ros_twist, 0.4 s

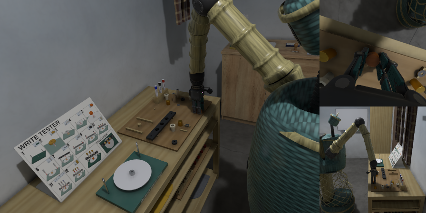R 593 -450 37, 0 0 -100, -2 100 0, 34. Base. Camera 105 595 794, 51 -68 -53, -84 -52 -13

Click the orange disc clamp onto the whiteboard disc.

twist: {linear: {x: 0.007, y: 0.062, z: 0.061}, angular: {x: 0.00, y: 0.00, z: 0.00}}
gripper: {position: 0.024}
cmd_vel: {linear: {x: 0.000, y: 0.000}, angular: {z: 0.000}}
